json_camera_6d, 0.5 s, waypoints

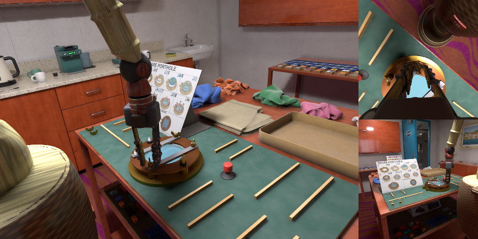R -90 121 739, 8 92 40, -98 0 19, 32. Base. Camera 487, -8 -91 -40
{"arm": {"position": [-0.090, 0.121, 0.739], "rotation": [-0.177, 0.403, -0.898, -0.981, 0.001, 0.194], "gripper": 0.032}, "base": [0.000, 0.000, 0.000]}

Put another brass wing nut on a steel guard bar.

{"arm": {"position": [-0.123, 0.074, 0.751], "rotation": [0.028, 0.392, -0.920, -0.997, 0.083, 0.005], "gripper": 0.028}, "base": [0.001, 0.000, -0.001]}
